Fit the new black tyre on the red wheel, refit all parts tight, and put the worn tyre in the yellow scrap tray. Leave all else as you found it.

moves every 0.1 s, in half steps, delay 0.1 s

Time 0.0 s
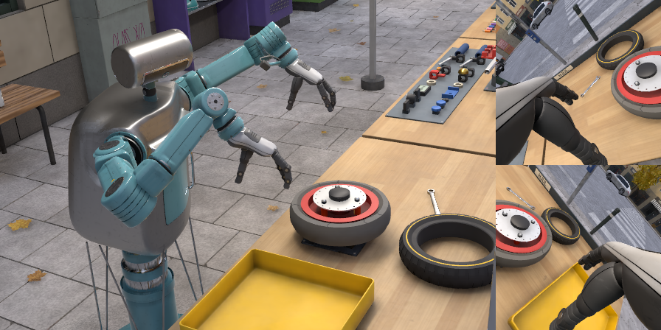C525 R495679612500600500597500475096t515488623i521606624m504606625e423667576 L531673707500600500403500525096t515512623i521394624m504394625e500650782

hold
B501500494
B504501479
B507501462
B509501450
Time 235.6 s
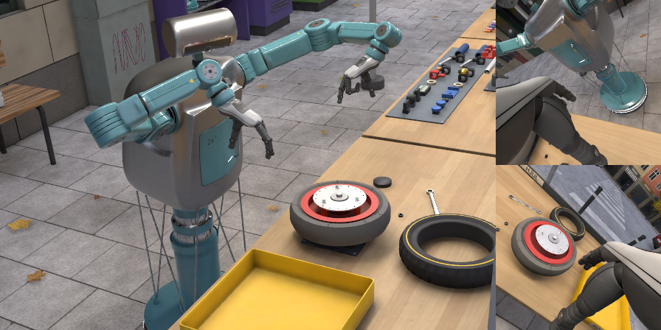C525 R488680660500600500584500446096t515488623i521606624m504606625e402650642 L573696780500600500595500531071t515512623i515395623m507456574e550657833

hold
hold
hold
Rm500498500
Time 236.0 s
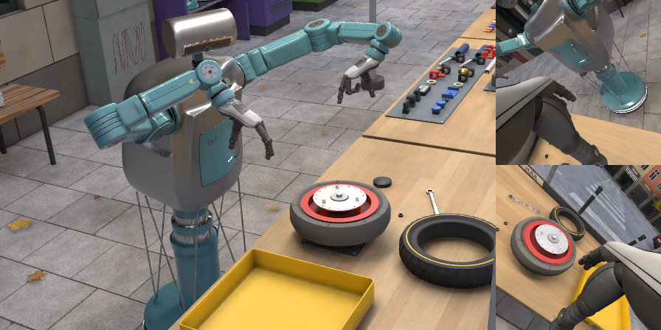C525 R488680660500600500584500446096t515488623i521606624m504606625e402650642 L573696779500600500595500531071t515512623i515395623m507456574e550657833

Ri498500500m500481499
Ri496500500m500456485
Ri495500500m501445462
Rm502459456
Ri498500500m502482469
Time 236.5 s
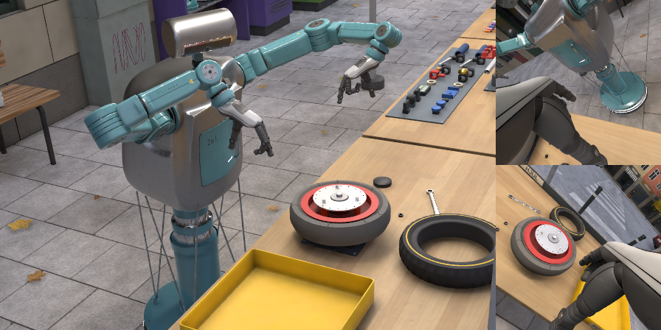C525 R488680660500600500584500446076t515488623i517605624m505553599e402650642 L573696779500600500595500531071t515512623i515395623m507456574e550657833

Rm501496487
Rm500499494
Rm500500495
hold
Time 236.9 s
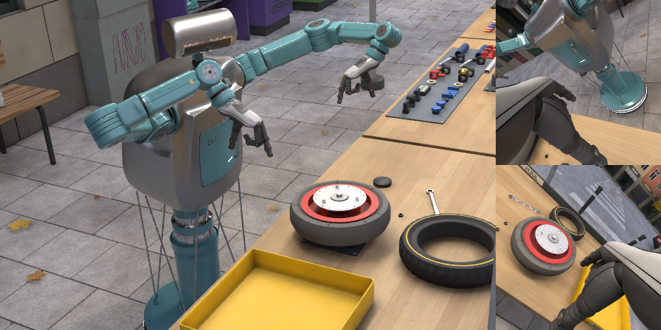C525 R488680660500600500584500446072t515488623i516605624m506544577e402650642 L573696779500600500595500531071t515512623i515395623m507456574e550657833

Rt500502500i500499500 Lt500494502i500505502
R504502497t500507502i500493502 L499500490502494501500t500488502i500514502
R507504495501500498500t500512501i500489501 L496502477502486501500t500484501i500517501
R516508493504500497500t500515501i500485501 L493504455503474504500
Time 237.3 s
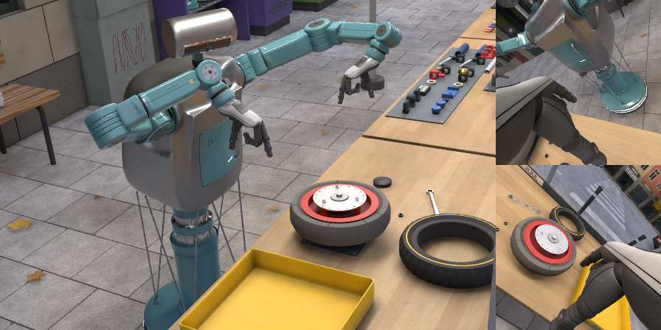C525 R488681660500600500584500446065t515492624i516601625m506544574e403650642 L573696778499600500594500534058t515504625i515405626m507456574e550657832

R523512488506500497500i500488500 L490504431506460506500t500492499i500510500
R533518482507500495500t500510500i500488500 L488506406508444507500t500490499e506492469
R540520477508500493500t500507500i500495500 L483508390510434508500t500493500i500506500e505490466
R548524476511500492500t500511500i500490500m500500499 L482508383509428509500t500494500i500504500e504490463
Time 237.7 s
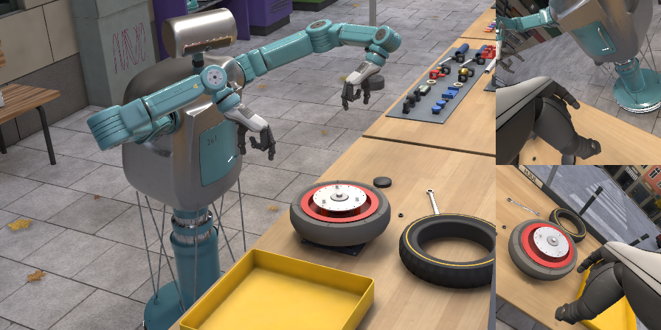C525 R495684656504600506584500446040t515508625i516583626m506544574e405652641 L570697759494600505574501568037t515489624i515418625m507456574e551656826

R554528473514500492500t500499500i500499500m500500501 L484510379508426511500t500498500e508500461
R559532468514500492500t500502500i500497500m500500501 L484510379505426512500t500494500i500506500m500500498e505500462
R557530467512498491500t500510499i500489499m500500499 L482508380502426513500t500499500i500501500m500500501e501486457
R556530469512498491500t502529494i503471493m500500497 L483508381502426513500e497480452
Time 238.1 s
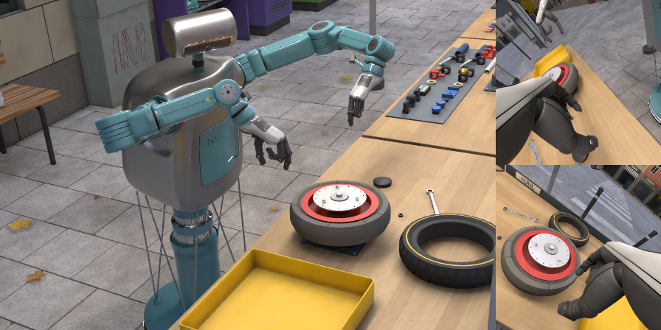C525 R506690651508599514585501447035t515512625i516580626m506544575e411655639 L566699736483598505535501594030t515485624i515423625m507456573e552655817

R556530469515500490500t500500499i500502500m500499500 L483508381499426513500t500501500i500498500e491470447
R559532468515500490500t499491501m500500501 L483510381497426514500e486468442
R559530468512500491500i498517503 L482510383498426512500e481468435
R558528470512500491500 L482508383496426511500e469458424
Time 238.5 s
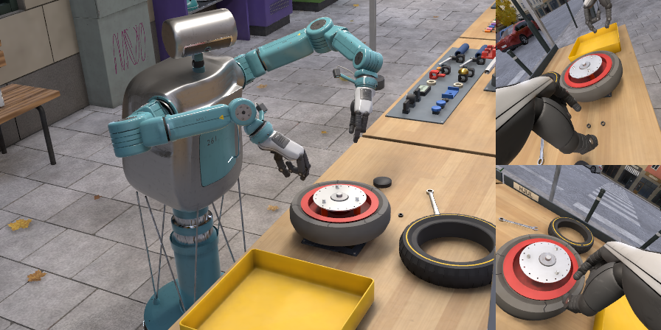C525 R518696644515596525585501447027t515517624i516576625m506543574e419657638 L562701711473596494482501598032t515486624i515421625m507456575e549649803

R553528470512500491500 L481508385491426511500e457452408
R547526473511500492500 L480510386491428511500e448460400
R541522479509502491500 L480508391491432509500e440472394
R531518485506502494500 L485506407492442507500e441484408
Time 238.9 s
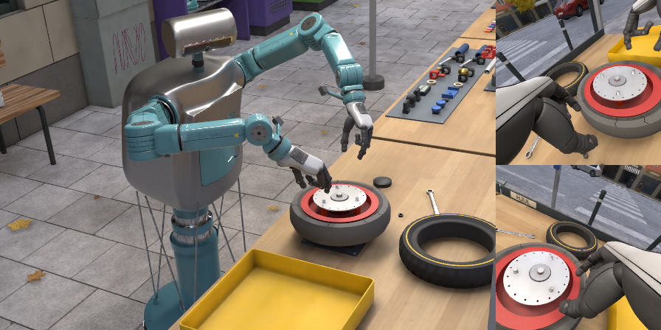C525 R529702639520592533585501448032t515514625i515579626m506544574e427661638 L557703686472593476435500576032t515486624i515421625m507456575e539641783

R520516488505500496500 L490504428493454505500e455500425
R512514495 L495508456496470503500e474510451
R505514498 L495516479497486501500e491512475
R501508498 L499512493498494499500e498506492
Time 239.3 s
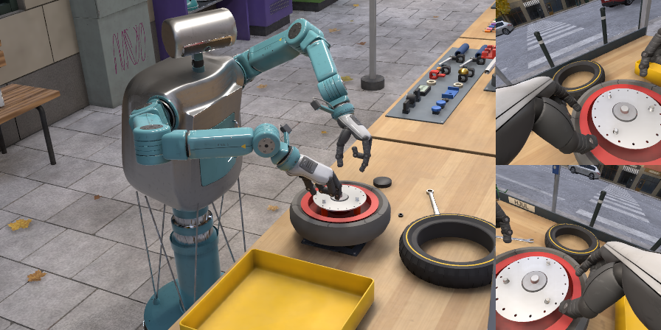C525 R533705637522591536585500448032t515514625i515579626m506544574e429663638 L555705672477591465416499554032t515486624i515421625m507456575e532642772

L501504498
L500500500500500500500
hold
hold
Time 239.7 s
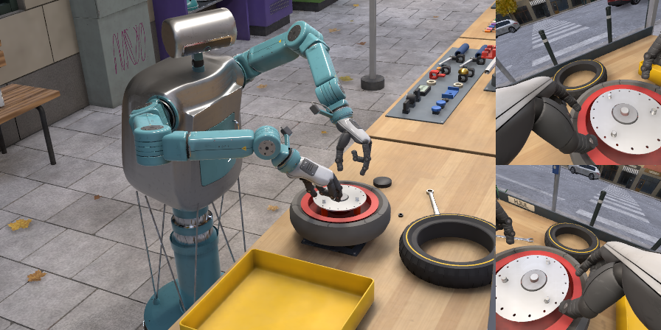C525 R533706637522591536585500447032t515514625i515579626m506544574e429663638 L555706672478591464415500553032t515486624i515421625m507456575e533643771

R500514500 L501516498
R501528498 L500530496e509522496
R499540497 L498540495e515532497
R501542498 L500542496e517536494
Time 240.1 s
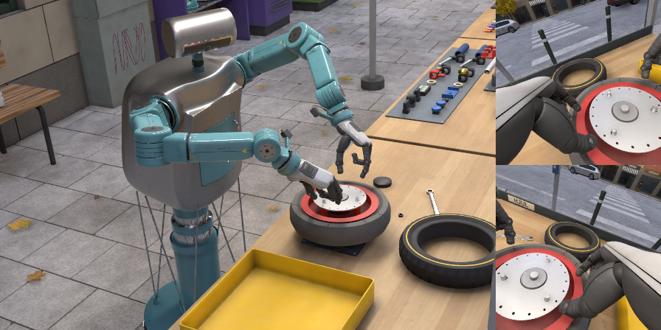C525 R534710637522591536585500447032t515514625i515579626m506544574e429666638 L555710671478591464415500553032t515486624i515421625m507456575e534647771

R500536500 L499536497e513530493
R501528503 L499528497e506520497
R499518502 L501518498e504512497
Le503504499
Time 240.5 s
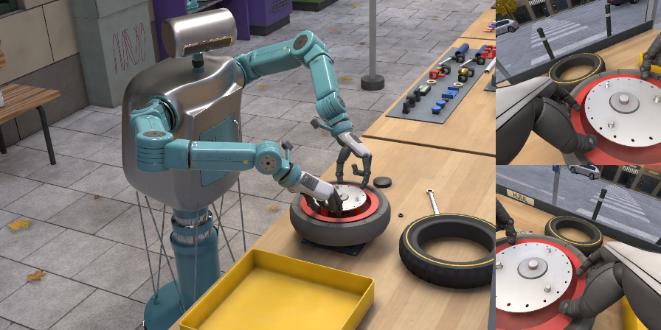C525 R534717637522591536585500447032t515514625i515579626m506544574e429668638 L555717670477591464415500553032t515486624i515421625m507456575e536652770

R500500500 L499500502
hold
hold
hold
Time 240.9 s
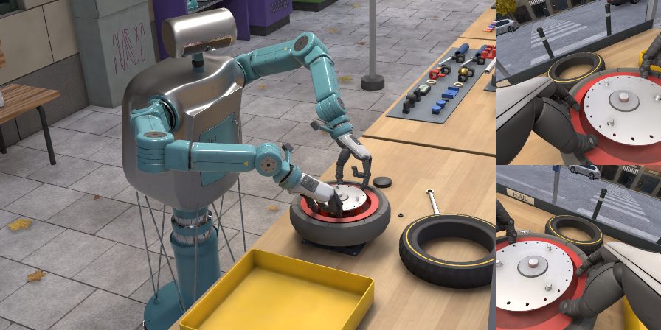C525 R534717637522591536585500447033t515514625i515579626m506544574e430668638 L555717670478591464415500553032t515486624i515421625m507456575e536652770

hold
R503500504t501501500 L498500495
R506500510 L494500490e499510493
R508500511 L492500489e501512494
R506500510 L494500490e503516495
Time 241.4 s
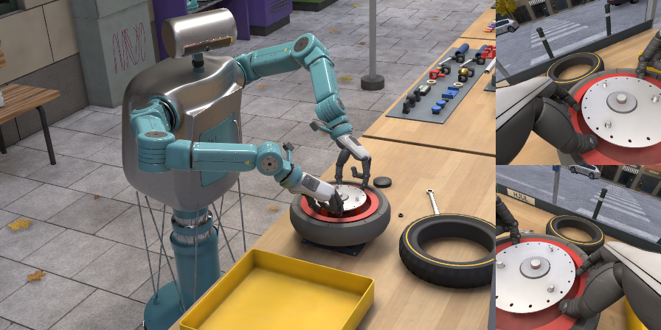C525 R535717638522591536585500447032t515514625i515579626m506544574e430668638 L554717669478591464415500553032t515486624i515421625m507456575e536653769

R505500507 L496500491e502512496
L497498496e504510497
Rt501500500
hold
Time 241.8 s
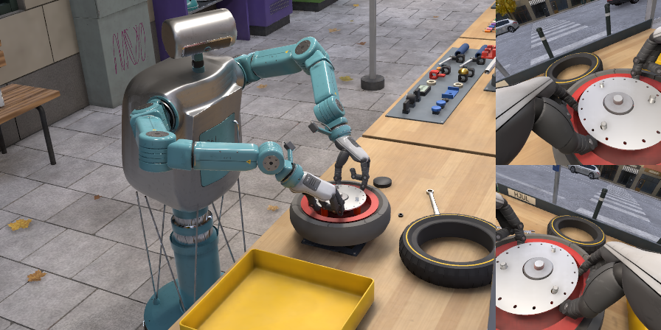C525 R535717639522591536585500447032t514514625i515580626m506544574e431667638 L553718668478591464415500553033t514486624i515421625m507456575e537655769

Rt502500500
hold
Lt502499500
Ri500499499
R501498503t503501499
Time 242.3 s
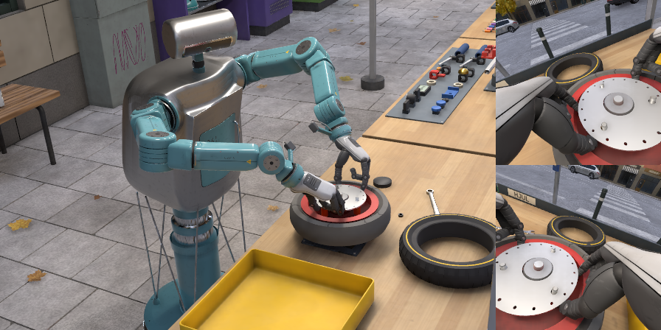C525 R535717639522591536585500447033t514514624i515579625m506544574e431667638 L553717668478591464415500553033t514486624i515420625m507456575e537655769

R501494503t503501500 L498494499t503499501
R501490503 L498490499e504504505
R501486503t503501500 L498486499t503498501i501501500e506506506
R501482503t504501500 L498484499t503498500e505506503
R501480503i501500501 L498480499
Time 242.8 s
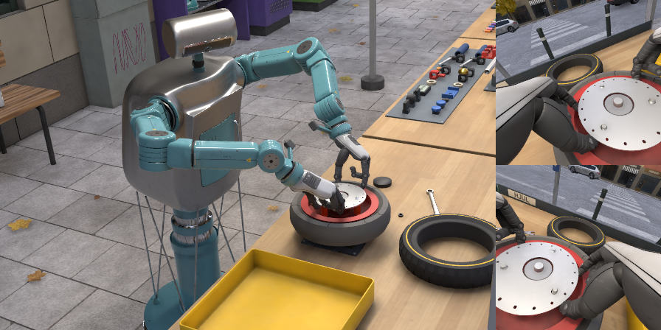C525 R535715639522591536585500447032t514514624i515579625m506544574e431666638 L553715668478591464415500553033t514486625i515420625m507456575e538656770

R502474501t504501500 L498476499
R504466502 L498468499
R503460504 L498462499t503499500
R500466504 L498466499
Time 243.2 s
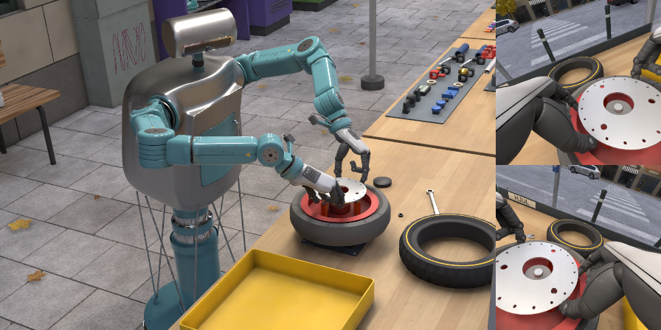C525 R535710639522591535585500447033t515514624i515580626m506544574e431664638 L553710668478591464415500553032t515485625i515420625m507456575e538654771

R501476503i500499500 L496476498
R503486504 L496488498
R503494504t503502501 Li501502500
L498498499
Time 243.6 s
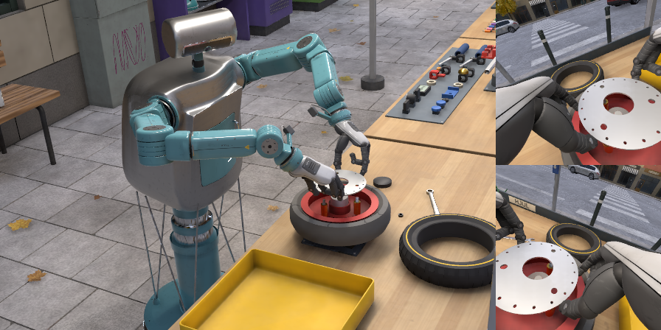C525 R535706639522591535585500447033t515514624i515580626m506544574e430663639 L553706668478591464415500553032t515486625i515420625m507456575e538653771

hold
R503496504 L498498499t504499499
R506498510i501498500 L502500505
R512498520 L507500516
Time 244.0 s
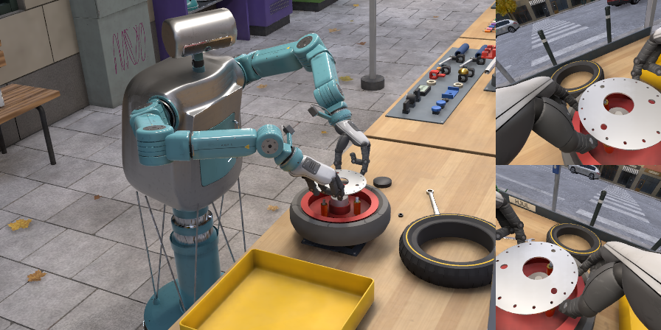C525 R535706639522591536585500447032t515515625i515580626m506544574e431663639 L553706668478591464415500553032t515485624i515420625m507456575e538653772

R521500537t504501499e517488507 L515502531t503499500i500502500
R530500553i500498499e528482511 L525502546
R539502570 L535504565i500502500e526486560
R548504583 L543506579t502499500e530486574
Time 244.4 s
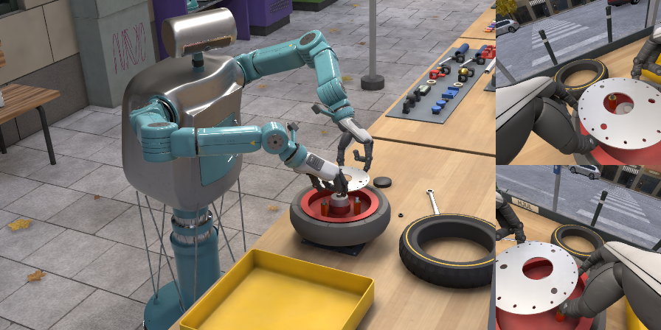C525 R540706647522591536585500447032t515514624i515579625m506544574e436661641 L558706676478591464415500553032t516486624i515421625m507456575e543651781

R552504593 L548506586e529490580
R552502595 L548504591t502499501
R552506595i501500500 L548508591
R554504596e566484541 L550506592500500500500
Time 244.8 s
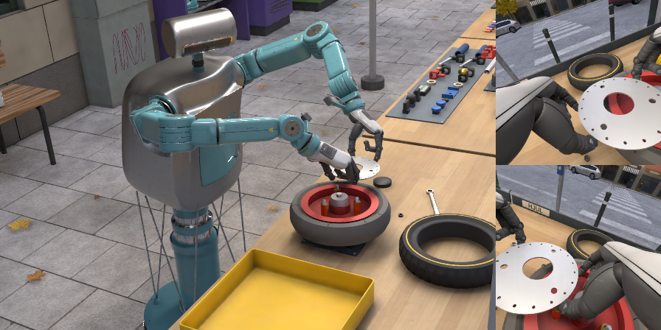C525 R550708665522591535585500448032t515514624i515579625m506544574e449658646 L569708694478591464415500553032t515486624i515421625m507456575e549651798

R553504598t503502501 L550506592
R554504596i500499501 L550504592
R554506596i500499501 L548508591499500502500t503498500e506516581
R555506594t503501500 L548508591e501516576
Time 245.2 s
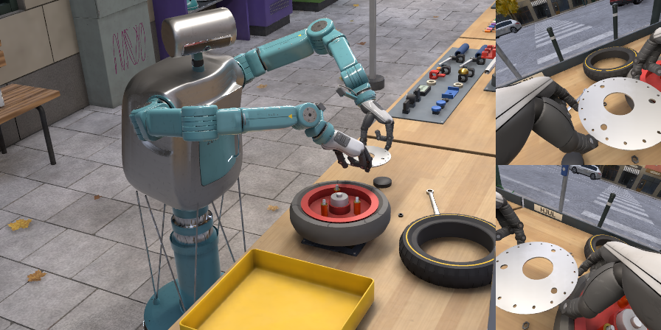C525 R561709684522591535585500448032t515514625i515579625m506544574e463657656 L580709714478591464415500552032t515486625i515421625m507456575e551653816

R552506593498500499500 L547510588e499522572
R547516588 L544518581e496524564
R540530572 L537532566
R529550555501500498500 L526550549
